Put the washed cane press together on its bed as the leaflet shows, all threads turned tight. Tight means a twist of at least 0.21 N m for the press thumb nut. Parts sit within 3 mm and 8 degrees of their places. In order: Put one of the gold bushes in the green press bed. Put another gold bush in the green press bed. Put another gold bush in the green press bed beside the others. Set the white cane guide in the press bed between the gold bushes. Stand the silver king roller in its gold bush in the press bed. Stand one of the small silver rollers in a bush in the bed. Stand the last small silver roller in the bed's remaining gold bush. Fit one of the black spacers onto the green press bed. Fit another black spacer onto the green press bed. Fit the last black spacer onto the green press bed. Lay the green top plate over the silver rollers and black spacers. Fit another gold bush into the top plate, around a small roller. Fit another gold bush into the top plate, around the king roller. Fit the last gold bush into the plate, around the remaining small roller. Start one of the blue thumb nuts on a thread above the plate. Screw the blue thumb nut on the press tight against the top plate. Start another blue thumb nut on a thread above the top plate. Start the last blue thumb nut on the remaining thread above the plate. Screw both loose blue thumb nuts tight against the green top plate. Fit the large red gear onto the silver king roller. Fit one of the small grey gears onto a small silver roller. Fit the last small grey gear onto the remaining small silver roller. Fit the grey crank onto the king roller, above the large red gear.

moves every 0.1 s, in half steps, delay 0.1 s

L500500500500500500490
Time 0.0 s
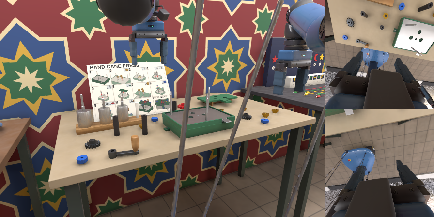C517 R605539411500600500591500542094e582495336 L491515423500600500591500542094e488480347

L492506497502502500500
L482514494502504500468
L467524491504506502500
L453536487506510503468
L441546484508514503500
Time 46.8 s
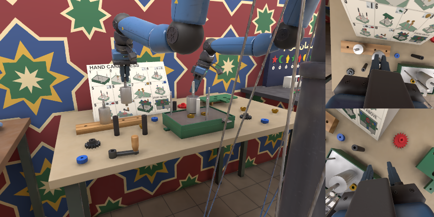C517 R539556503468594512535500594042e612493438 L461533468489594532594500533008e518494390

L586436477502514500500
L594446476502514500500
L599454473502514500500
L601462473502514500500
L601466473500516500500
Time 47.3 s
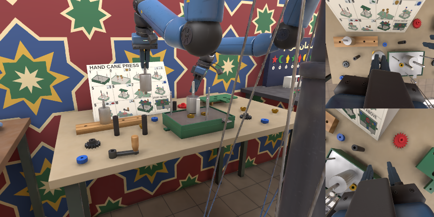C517 R539556503468594512535500594042e612493438 L485519461493594534598500521008e527495380

L603468475500516500500
L604470477502514500500
L604470483502514500500
L604468485500514500500
L603468493502514500500
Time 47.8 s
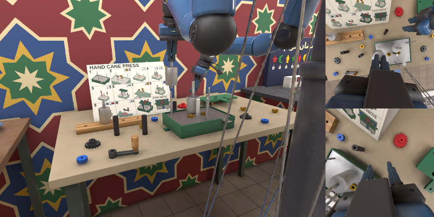C517 R539556503468594512535500594042e612493438 L513513456497594534600500507008e531495367

L600470503502514500500
L589474512500514498500
L576478521500512498500
L560488523502508500500
L548500522502508500500
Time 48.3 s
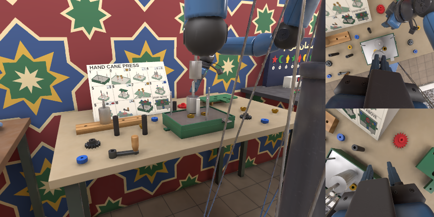C517 R539556503468594512535500594042e612493438 L537507458501594534600500496008e527495370

L540518520502508500500
L535536517500508500500
L529558511500510500500
L523572508500512500500
L516578505500512500500
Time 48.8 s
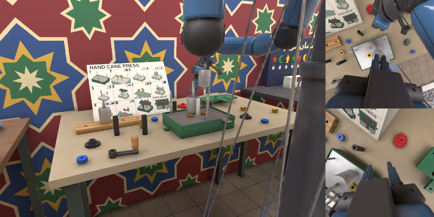C517 R540556503468594512535500594042e612493438 L546519463504594534599500488008e526495372

L510574503500512500500
L506564499500510500500
L504550498500508500500
L500536498500506500500
L500524496
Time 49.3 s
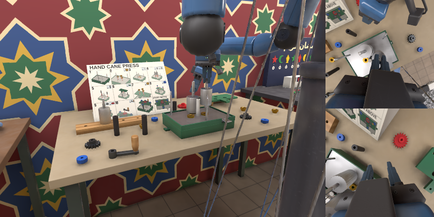C517 R539556503468594512535500594042e612493438 L548538465507594534598500478008e525495368

L500508496500502500500
hold
hold
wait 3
L498494498
L496494498
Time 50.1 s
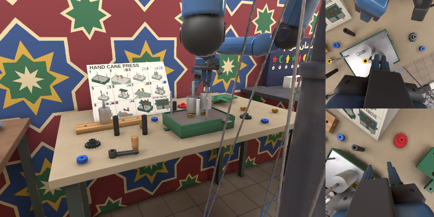C517 R540556503468594512535500594042e612493438 L548541464508594534597500477008e525495367

L496496496
L498500498
L500502498
L500502498
L500502498
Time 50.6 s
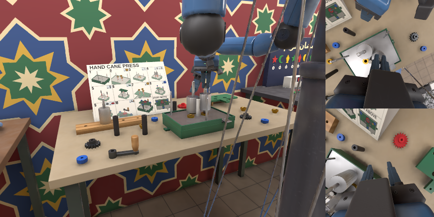C517 R539556503468594512535500594042e612493438 L548543464508594534597500477008e525494367

L500502498
L500502498
L500502498
L500500498
L500500498
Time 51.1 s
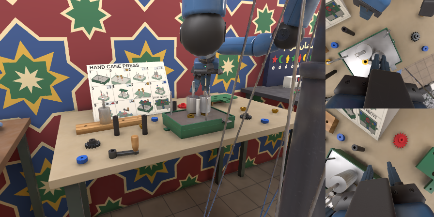C517 R539556503468594512535500594042e612493438 L547545464508594534597500477008e525494366

L500498498
L500496498
L502502498500500500522
hold
hold
